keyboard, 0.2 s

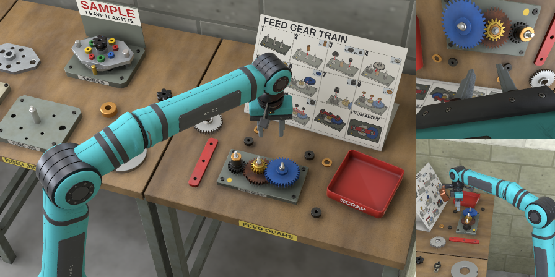R 54 1447 1217, 0 100 1, -100 0 2, 44. Camera 1565, -6 77 64, 100 8 0

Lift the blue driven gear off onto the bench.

> d11 f1 s39 e9
